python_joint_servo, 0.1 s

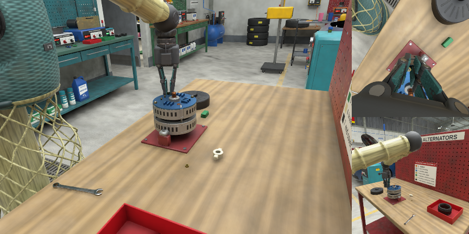R joints 114 38 57 111 -77 -68 -28, 691 -132 150, -1 -1 -100, 100 5 -1, 10. Torso joints 702. Camera 802 -954 424, -10 90 -42, 100 9 -4
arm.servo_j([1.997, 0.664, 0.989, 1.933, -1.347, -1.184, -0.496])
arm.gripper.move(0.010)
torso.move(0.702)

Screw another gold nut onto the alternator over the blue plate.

arm.servo_j([2.017, 0.652, 0.955, 1.920, -1.323, -1.158, -0.046])
arm.gripper.move(0.007)
